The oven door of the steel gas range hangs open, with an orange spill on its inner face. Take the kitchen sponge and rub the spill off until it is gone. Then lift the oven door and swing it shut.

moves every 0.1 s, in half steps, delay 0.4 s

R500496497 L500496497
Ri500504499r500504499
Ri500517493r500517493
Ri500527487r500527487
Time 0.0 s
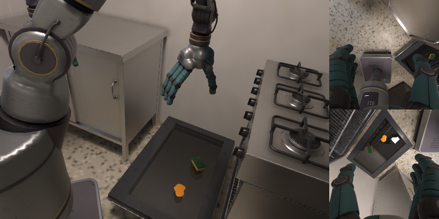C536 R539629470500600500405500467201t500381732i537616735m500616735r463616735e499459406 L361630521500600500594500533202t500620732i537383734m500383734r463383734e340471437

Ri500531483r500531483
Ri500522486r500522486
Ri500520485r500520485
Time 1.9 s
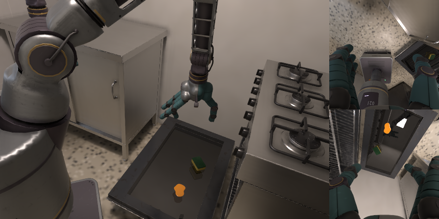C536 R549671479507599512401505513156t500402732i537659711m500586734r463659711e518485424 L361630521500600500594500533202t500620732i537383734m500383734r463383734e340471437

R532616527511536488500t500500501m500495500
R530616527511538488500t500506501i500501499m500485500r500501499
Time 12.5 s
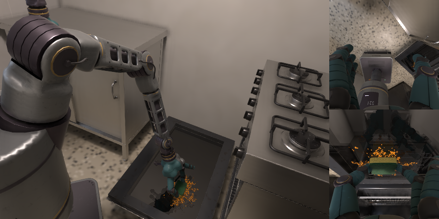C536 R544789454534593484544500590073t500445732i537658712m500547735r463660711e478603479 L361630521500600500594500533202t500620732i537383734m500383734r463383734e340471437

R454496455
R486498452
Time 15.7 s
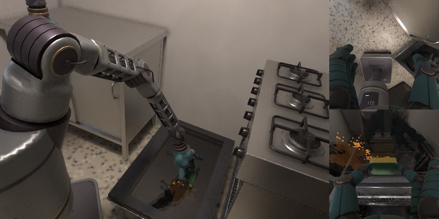C536 R560789474533593484544500590073t500445732i537658712m500547735r463660711e475613475 L361630521500600500594500533202t500620732i537383734m500383734r463383734e340471437

R403496470
R401496486
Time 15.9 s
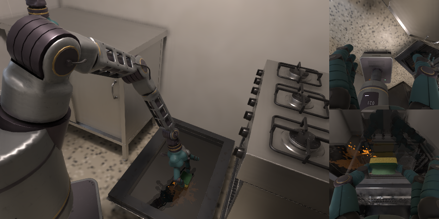C536 R552789471534593484543499590073t500445732i537658712m500547735r463660711e472610479 L361630521500600500594500533202t500620732i537383734m500383734r463383734e340471437

R399494502
R404494518
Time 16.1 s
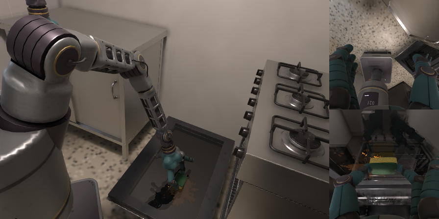C536 R542788467535593485543498590074t500445732i537658712m500547735r463660711e469606482 L361630521500600500594500533202t500620732i537383734m500383734r463383734e340471437

R407494528
R419494532
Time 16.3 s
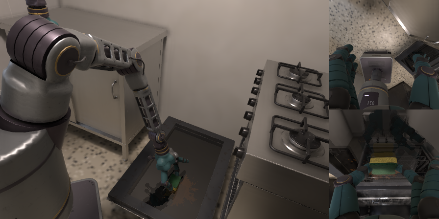C536 R532788465535593485543498590074t500445732i537658712m500547735r463660711e465604485 L361630521500600500594500533202t500620732i537383734m500383734r463383734e340471437

R433494530
R460496517
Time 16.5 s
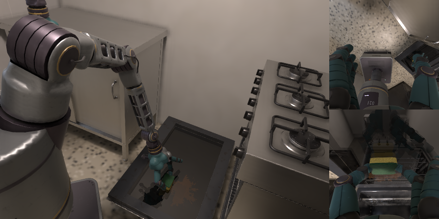C536 R522788466534593485543499590074t500445732i537658712m500547735r463660711e458602488 L361630521500600500594500533202t500620732i537383734m500383734r463383734e340471437

hold
hold
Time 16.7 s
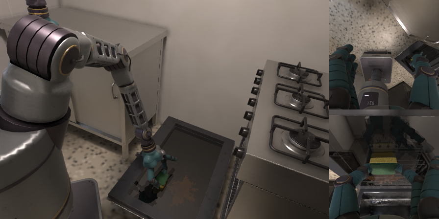C536 R513788469534593484543499590074t500445732i537658712m500547735r463660711e449602490 L361630521500600500594500533202t500620732i537383734m500383734r463383734e340471437

hold
R494466501
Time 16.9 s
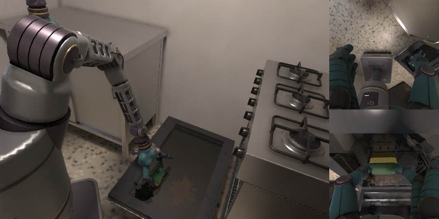C536 R507787472534593484544500590074t500445732i537658712m500547735r463660711e441602491 L361630521500600500594500533202t500620732i537383734m500383734r463383734e340471437

R489432504
R490400513
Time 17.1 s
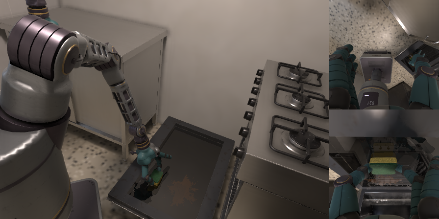C536 R506787472534593483544500590074t500445732i537658712m500547735r463660711e437603491 L361630521500600500594500533202t500620732i537383734m500383734r463383734e340471437

R489384514
R492374521
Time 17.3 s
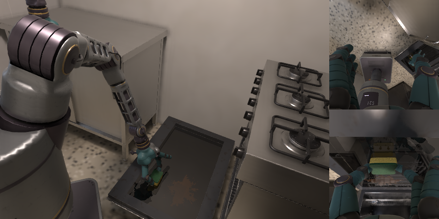C536 R506787472534593483543500590074t500445732i537658712m500547735r463660711e438602491 L361630521500600500594500533202t500620732i537383734m500383734r463383734e340471437

R491372526
R494372528496502499500
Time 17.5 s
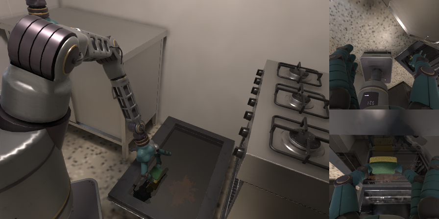C536 R505779473534593485543499590073t500445732i537658712m500547735r463660711e439595494 L361630521500600500594500533202t500620732i537383734m500383734r463383734e340471437

R494370528
R494370528
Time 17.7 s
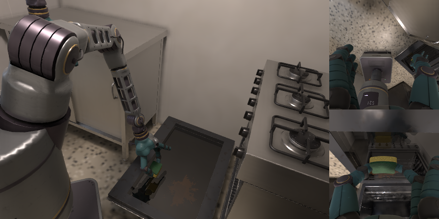C536 R503767475534593485543499590073t500445732i537658712m500547735r463660711e440583498 L361630521500600500594500533202t500620732i537383734m500383734r463383734e340471437

R494370528497502498500
R494372528495502496500
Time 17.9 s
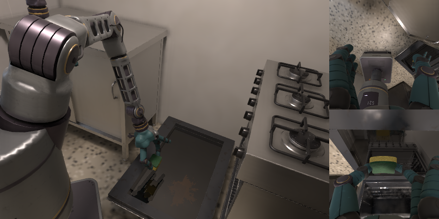C536 R502754478534593486543499591073t500445732i537658712m500547735r463660711e440570501 L361630521500600500594500533202t500620732i537383734m500383734r463383734e340471437

R493372530
R492370531e411420486
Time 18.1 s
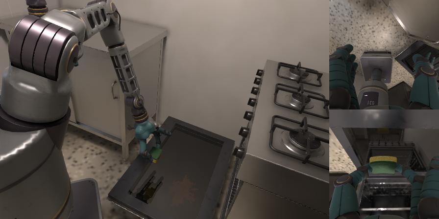C536 R502741481534593485543499590073t500445732i537658712m500547735r463660711e437558502 L361630521500600500594500533202t500620732i537383734m500383734r463383734e340471437

R493370530497502498500
R493370530
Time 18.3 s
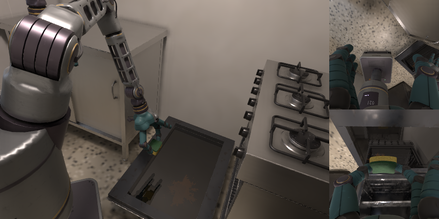C536 R501728484534593485543498590073t500445732i537658712m500547735r463660711e433545502 L361630521500600500594500533202t500620732i537383734m500383734r463383734e340471437

R493370530
R493370530495502496500
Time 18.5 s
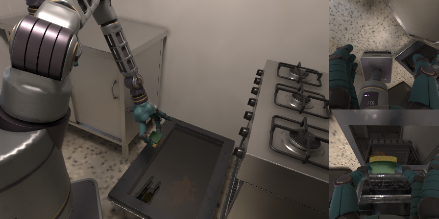C536 R500715488534593485543499590073t500445732i537658712m500547735r463660711e427534501 L361630521500600500594500533202t500620732i537383734m500383734r463383734e340471437

R491372528
R491372528
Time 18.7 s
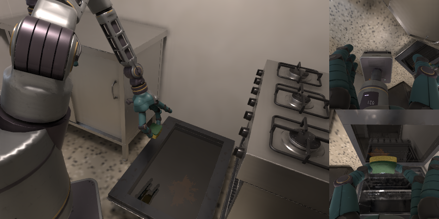C536 R499702491534593485543499590073t500445732i537658712m500547735r463660711e421524499 L361630521500600500594500533202t500620732i537383734m500383734r463383734e340471437

R493370530e422454461
R492370531496500495500e423460460
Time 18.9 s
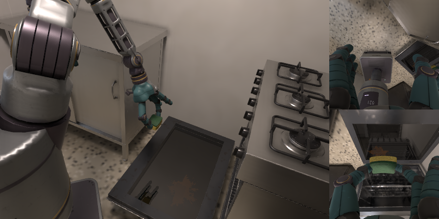C536 R499692493534593485543499590073t500445732i537658712m500547735r463660711e415514495 L361630521500600500594500533202t500620732i537383734m500383734r463383734e340471437

R488372533e431462459
R484374538e436466459
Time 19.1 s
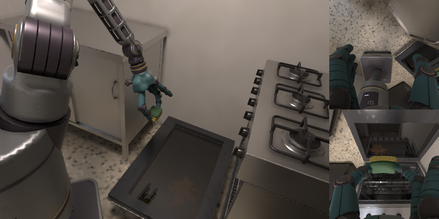C536 R497676497534592484543500590073t500445732i537658712m500547735r463660711e408506491 L361630521500600500594500533202t500620732i537383734m500383734r463383734e340471437

R478376543e439474462
R468382549
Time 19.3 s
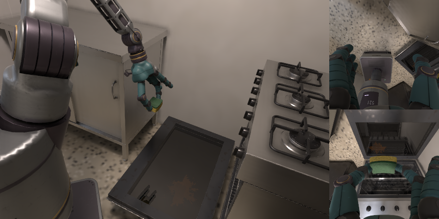C536 R497666500534592484543500590073t500445732i537658712m500547735r463660711e403498486 L361630521500600500594500533202t500620732i537383734m500383734r463383734e340471437

R459386554
R455390556
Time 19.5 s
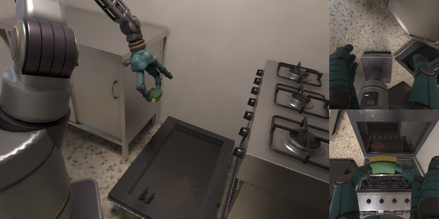C536 R495650504535592484543499590073t500445732i537658712m500547735r463660711e397492481 L361630521500600500594500533202t500620732i537383734m500383734r463383734e341471437

R454390558
R454390558e466498479
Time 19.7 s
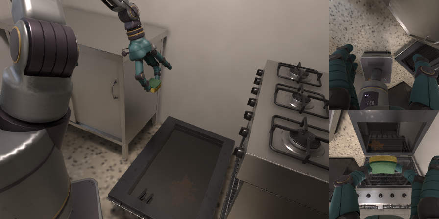C536 R492638509535592484543499590073t500445732i537658712m500547735r463660711e392487476 L361630521500600500594500533202t500620732i537383734m500383734r463383734e341471437

R452392561498502499500e471500486
R444404565
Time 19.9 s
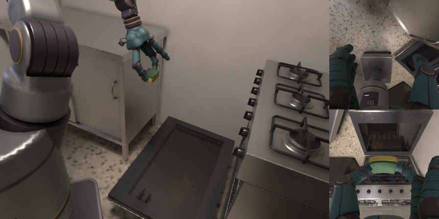C536 R489630513536592484543499590073t500445732i537658712m500547735r463660711e387483471 L361630521500600500594500533202t500620732i537383734m500383734r463383734e341471437

R435422574e496502499
R423452583e504512511
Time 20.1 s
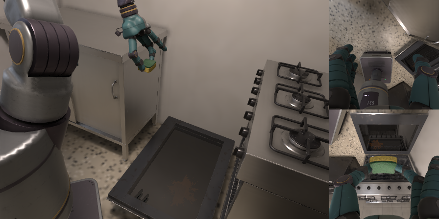C536 R483616521536592483543500590073t500445732i537658712m500547735r463660711e383481468 L361630521500600500594500533202t500620732i537383734m500383734r463383734e341471437

R414478588e502528524
R409496589e509532532
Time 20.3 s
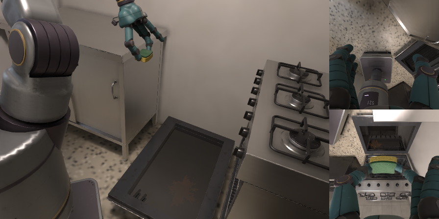C536 R478605527536592483544500590073t500445732i537658712m500547735r463660711e380480465 L361630521500600500594500533202t500620732i537383734m500383734r463383734e341471437

R409506589e506540535
R416510582503498500500e512538537
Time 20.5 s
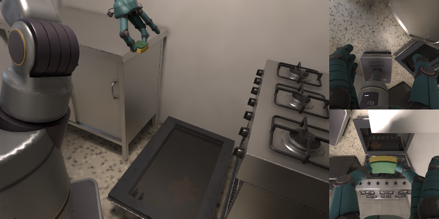C536 R471599535536592483544500590073t500445732i537658712m500547735r463660711e379479464 L361630521500600500594500533202t500620732i537383734m500383734r463383734e341471437

R425514571e518536536
R442518554
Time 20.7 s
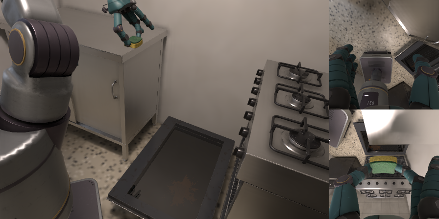C536 R462597544536591482544501590073t500445732i537658712m500547735r463660711e379481466 L361630521500600500594500533202t500620732i537383734m500383734r463383734e341471437

R460522537
R474526521
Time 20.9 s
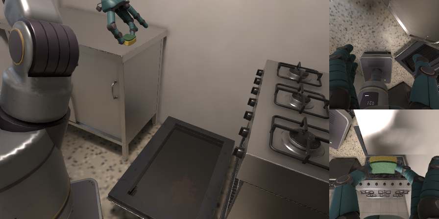C536 R455598551537591481544501590073t500445732i537658712m500547735r463660711e380485469 L361630521500600500594500533202t500620732i537383734m500383734r463383734e341471437

R484530511
R492532504
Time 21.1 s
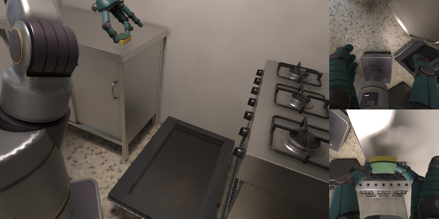C536 R446600561538591481544501590073t500445732i537658712m500547735r463660711e381489472 L361630521500600500594500533202t500620732i537383734m500383734r463383734e341471437

R497532500
R500518497
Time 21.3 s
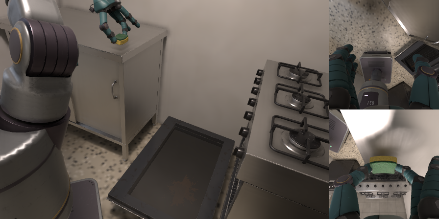C536 R443602563538591481544500590073t500445732i537658712m500547735r463660711e381493475 L361630521500600500594500533202t500620732i537383734m500383734r463383734e341471437

R500504497
hold
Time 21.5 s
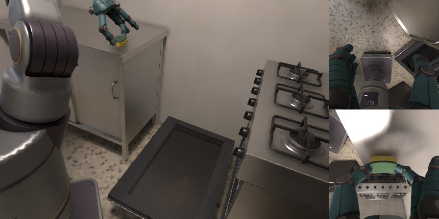C536 R441606565537591482544500590073t500445732i537658712m500547735r463660711e381495476 L361630521500600500594500533202t500620732i537383734m500383734r463383734e341471437

hold
hold
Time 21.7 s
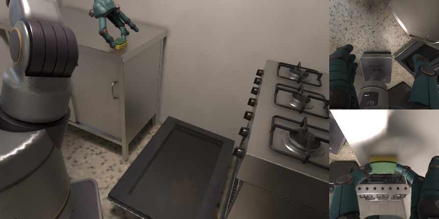C536 R441610565537591482543500590073t500445732i537658712m500547735r463660711e381496477 L361630521500600500594500533202t500620732i537383734m500383734r463383734e341471437

hold
hold
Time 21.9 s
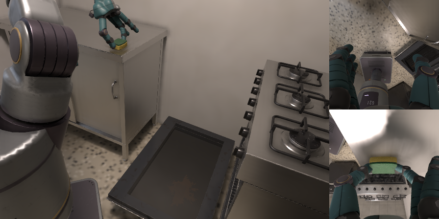C536 R441610565537591482543500590073t500445732i537658712m500547735r463660711e381496477 L361630521500600500594500533202t500620732i537383734m500383734r463383734e341471437

hold
hold
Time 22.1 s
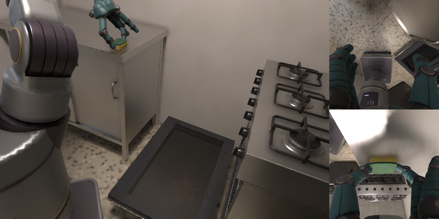C536 R441610565537591482543500590073t500445732i537658712m500547735r463660711e381496477 L361630521500600500594500533202t500620732i537383734m500383734r463383734e341471437

Rt500489500i500503498m500508501
hold
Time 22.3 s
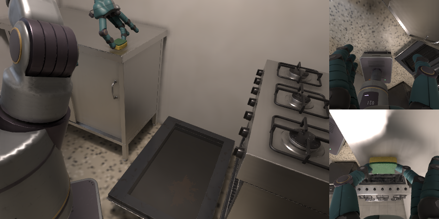C536 R441610565537591482543500590073t500445732i537658712m500547735r463660711e381496477 L361630521500600500594500533202t500620732i537383734m500383734r463383734e341471437

Rt500489500i500502498m500508501
Rt500489500i500502498m500508501
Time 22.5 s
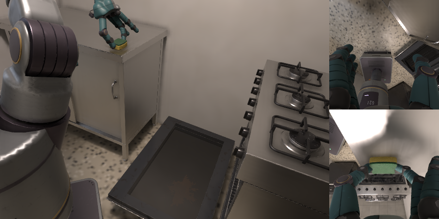C536 R441610565537591482543500590073t500445732i537658712m500547735r463660711e381496477 L361630521500600500594500533202t500620732i537383734m500383734r463383734e341471437

Rt500489500i500502498m500508501
Rt500489499i500502498m500508500
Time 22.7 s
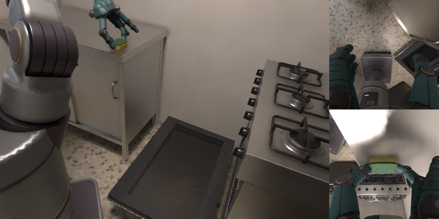C536 R441610565537591482543500590084t500439732i537659711m500552736r463660711e381496477 L361630521500600500594500533202t500620732i537383734m500383734r463383734e341471437

Rt500489499i500502498m500508500
Rt500489499i500502498m500508500
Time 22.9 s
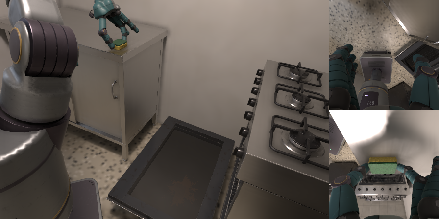C536 R441610565537591482543500590094t500434732i537661710m500556736r463660711e381496477 L361630521500600500594500533202t500620732i537383734m500383734r463383734e341471437

Rt500489499i500502498m500508500
Rt500489499i500502498m500508500
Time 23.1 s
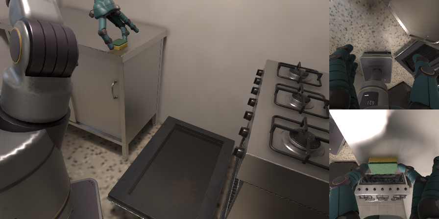C536 R441610565537591482543500590103t500428732i537661709m500560737r463660711e381496477 L361630521500600500594500533202t500620732i537383734m500383734r463383734e341471437

Rt500489498i500501499m500508500
Rt500489498m500508500
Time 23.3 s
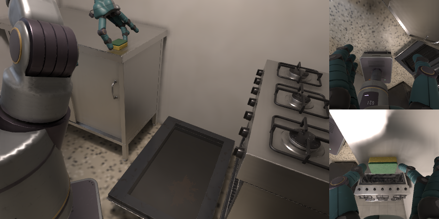C536 R441610565537591482543500590117t500420732i537663708m500566737r463660711e381496477 L361630521500600500594500533202t500620732i537383734m500383734r463383734e341471437

R499492494t500486497i500499500m500513499r500504496
R498464486502504501500t500488498m500513499
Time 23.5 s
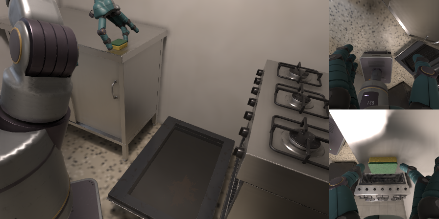C536 R441610565537591482543500590129t500414731i537664706m500571737r463660711e381496477 L361630521500600500594500533202t500620732i537383734m500383734r463383734e341471437

R493436472503510502500t500491498m500513498
R486436442508526503500t500493499m500513498r500504496e500444463
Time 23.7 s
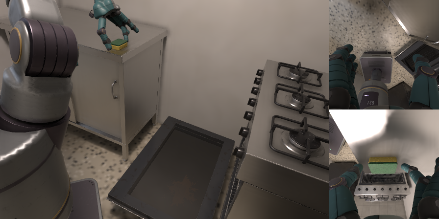C536 R441610565537591482543500590140t500407730i537665706m500576737r463660711e381496477 L361630521500600500594500533202t500620732i537383734m500383734r463383734e341471437

R475460409511538506500t500494500m500513498r500504496e498430449
R473484390511546506500t500495500m500513497e490432440
